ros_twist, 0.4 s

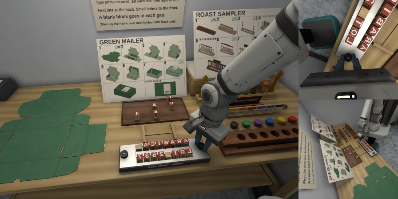R 369 -85 44, 0 1 -100, 100 -3 0, 23. Base. Camera 226 261 521, 60 -49 -63, -64 -77 -1

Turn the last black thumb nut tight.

twist: {linear: {x: 0.000, y: 0.000, z: 0.005}, angular: {x: 0.00, y: 0.00, z: -0.01}}
gripper: {position: 0.034}
cmd_vel: {linear: {x: 0.000, y: 0.000}, angular: {z: 0.000}}
